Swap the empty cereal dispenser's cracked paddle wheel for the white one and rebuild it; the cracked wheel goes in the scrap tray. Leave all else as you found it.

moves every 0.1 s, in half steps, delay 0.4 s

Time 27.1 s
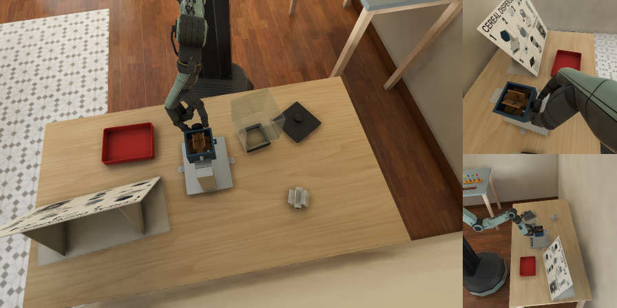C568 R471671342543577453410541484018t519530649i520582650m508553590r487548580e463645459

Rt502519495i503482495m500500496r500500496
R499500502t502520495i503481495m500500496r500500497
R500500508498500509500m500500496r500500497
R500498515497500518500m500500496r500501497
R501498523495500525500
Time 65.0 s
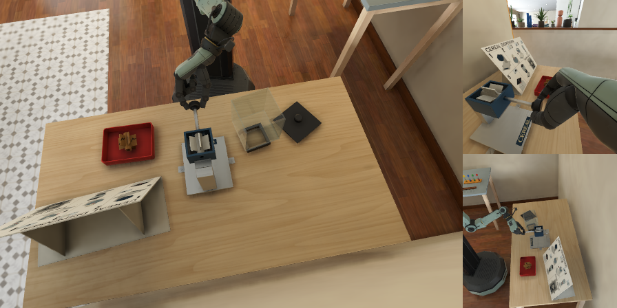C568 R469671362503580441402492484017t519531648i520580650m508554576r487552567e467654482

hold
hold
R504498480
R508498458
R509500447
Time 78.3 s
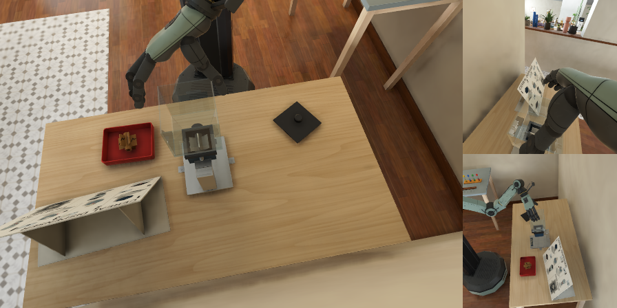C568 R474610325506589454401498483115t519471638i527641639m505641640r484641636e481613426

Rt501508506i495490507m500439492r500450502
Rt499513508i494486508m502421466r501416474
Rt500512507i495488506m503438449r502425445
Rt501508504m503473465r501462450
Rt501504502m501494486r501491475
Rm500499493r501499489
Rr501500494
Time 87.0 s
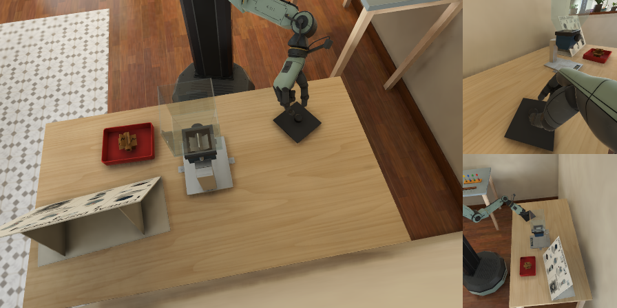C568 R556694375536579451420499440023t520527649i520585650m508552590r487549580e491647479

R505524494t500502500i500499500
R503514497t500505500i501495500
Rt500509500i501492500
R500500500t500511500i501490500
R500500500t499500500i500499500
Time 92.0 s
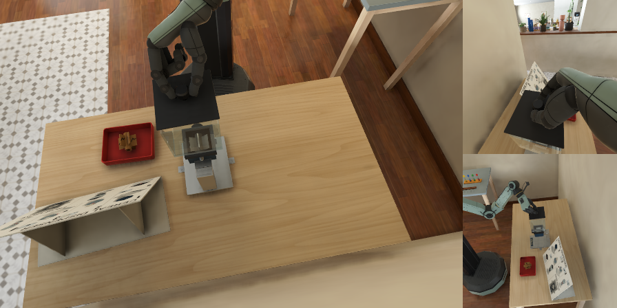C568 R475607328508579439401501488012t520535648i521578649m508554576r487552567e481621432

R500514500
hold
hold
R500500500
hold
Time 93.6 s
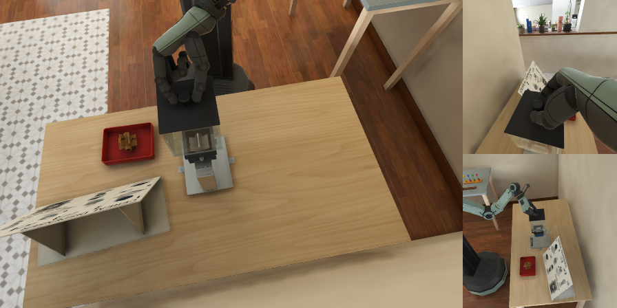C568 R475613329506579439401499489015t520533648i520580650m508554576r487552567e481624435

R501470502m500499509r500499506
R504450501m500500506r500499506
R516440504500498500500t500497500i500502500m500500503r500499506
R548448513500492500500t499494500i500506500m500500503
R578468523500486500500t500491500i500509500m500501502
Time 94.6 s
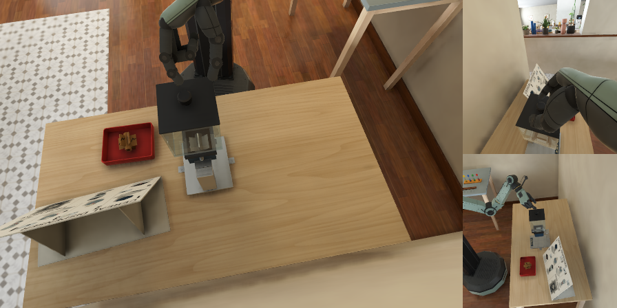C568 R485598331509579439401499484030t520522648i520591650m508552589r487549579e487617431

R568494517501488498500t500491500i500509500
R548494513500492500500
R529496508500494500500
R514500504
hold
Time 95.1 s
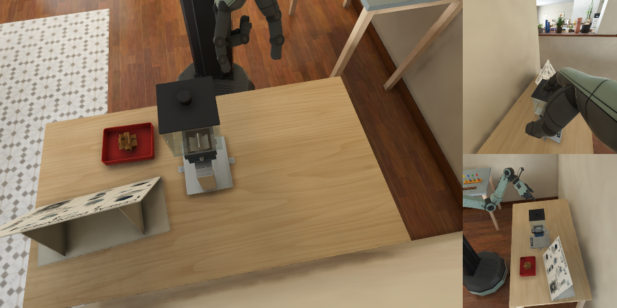C568 R511596339519579441405500470057t520504648i520608650m508553589r487549579e499616436

hold
hold
hold
hold
hold
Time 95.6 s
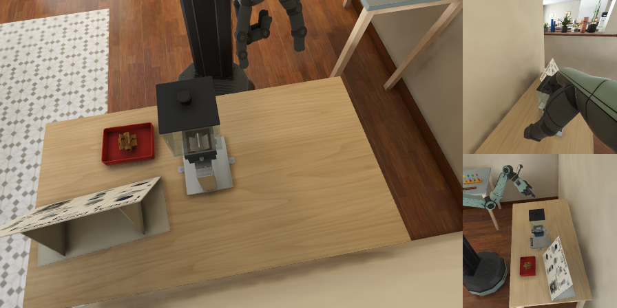C568 R519595341521579442406500465066t520499648i520614650m508553589r487549579e502615437

hold
hold
hold
hold
hold
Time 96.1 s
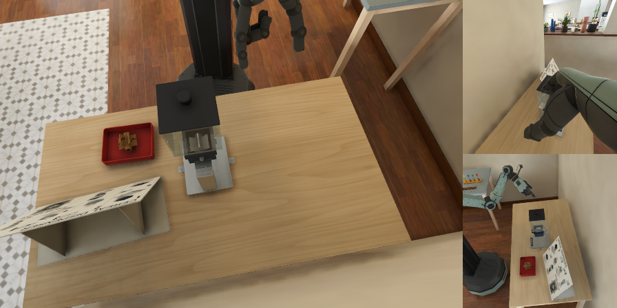C568 R519595341522579442406500465066t520499648i520614650m508553589r487549579e502615437

hold
hold
hold
hold
hold
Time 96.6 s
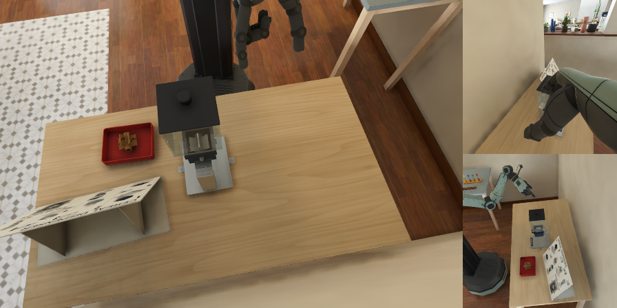C568 R519595341522579442406500465066t520499648i520614650m508553589r487549579e502615437

done
